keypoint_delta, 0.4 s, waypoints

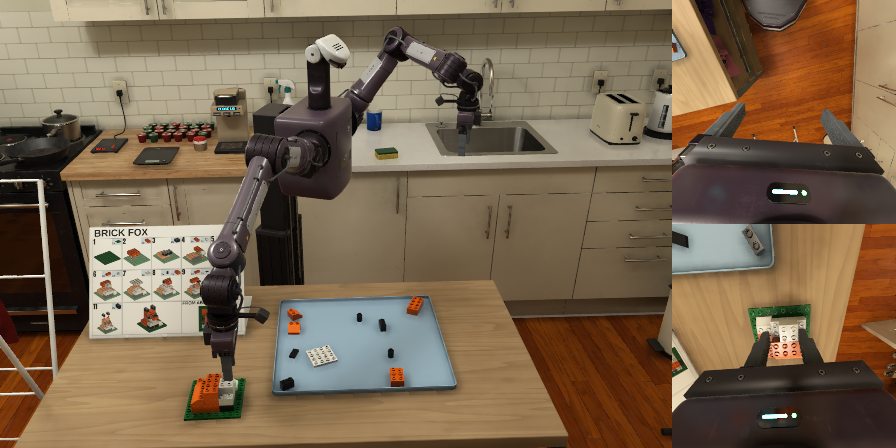R -257 894 1075, 0 100 0, 6 0 -100, 40. L 401 639 1837, 0 100 0, 30 0 95, 110. Base. Camera 993, -1 44 90, 100 2 0

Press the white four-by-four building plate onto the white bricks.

R629503598482501526521500472 L501500501 B500500500
